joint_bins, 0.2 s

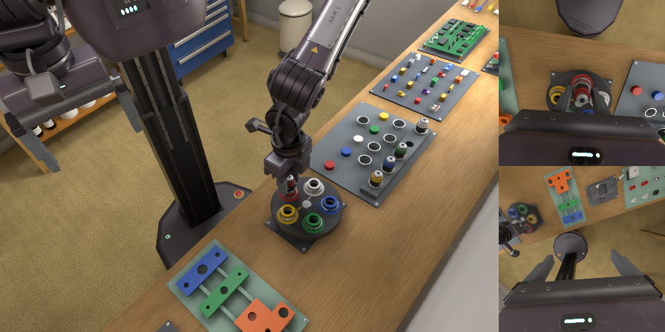R joints -29 136 50 123 -75 38 159, 394 -206 1258, 0 0 -100, 0 -100 0, 110. L joints 76 31 -103 98 -71 -15 -8, 423 107 938, 0 0 -100, -28 96 0, 37. Torso joints 882. Base. Camera 813 -184 1581, -58 29 -76, 55 83 -10

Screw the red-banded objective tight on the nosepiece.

128 128 128 128 128 128 128 255 119 130 139 127 122 122 197 0 128 128 128 128
